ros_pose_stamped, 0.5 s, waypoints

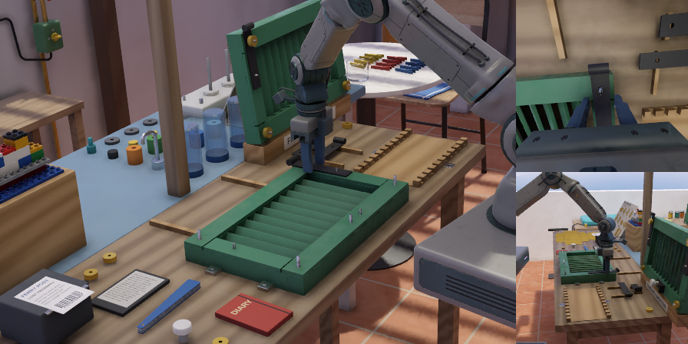R 618 -42 837, -1 0 -100, 18 -98 0, 43. Base. Camera -575 1304 1608, 66 -64 -40, -72 -69 -6
pose: {position: {x: 0.6181, y: -0.0421, z: 0.8366}, orientation: {x: 0.996, y: 0.091, z: -0.004, w: 0.000}}
gripper: {position: 0.0433}
base: {forward: 0.0000, left: 0.0000, turn_left: 0.000}

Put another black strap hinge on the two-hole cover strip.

pose: {position: {x: 0.6427, y: -0.0845, z: 0.8853}, orientation: {x: 0.991, y: -0.133, z: -0.003, w: 0.000}}
